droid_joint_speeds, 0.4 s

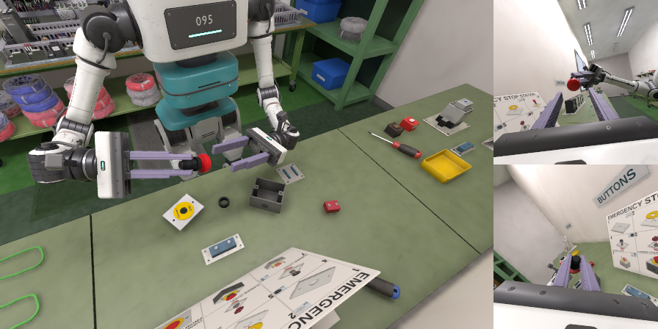R joints 1 36 15 112 -68 66 -12, 468 -207 286, 46 88 -6, 59 -36 -72, 21. L joints 13 4 -24 89 -67 57 -90, 449 -106 234, 13 -95 30, -99 -14 -1, 66. Torso joints 379. Base. Camera 782 -267 638, -54 36 -76, 53 85 3

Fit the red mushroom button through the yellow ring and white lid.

[0.06, -0.14, -0.07, 0.00, 0.12, -0.01, -0.05, 1.00, -0.01, -0.15, 0.06, -0.02, 0.16, 0.02, -0.09, 0.49, 0.000, 0.000, 0.000, 0.000]
